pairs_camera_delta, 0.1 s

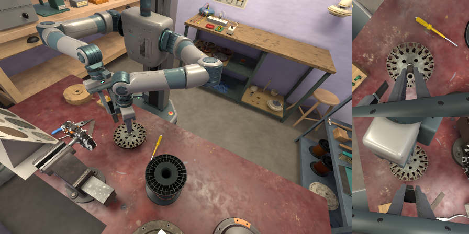R -306 -36 783, 11 80 60, -75 46 -47, 26. L -226 48 778, -13 65 75, 41 72 -56, 18. Base. Camera 747, 13 -65 -75

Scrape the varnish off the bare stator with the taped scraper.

R: position x=+7 y=+10 z=-8 rotation rx=-3.7 ry=+5.0 rz=-1.6 grip=-2 | L: position x=+0 y=+0 z=+0 rotation rx=+0.1 ry=-0.1 rz=+0.1 grip=-18 | base forward=+0 left=+0 turn_left=+0.0
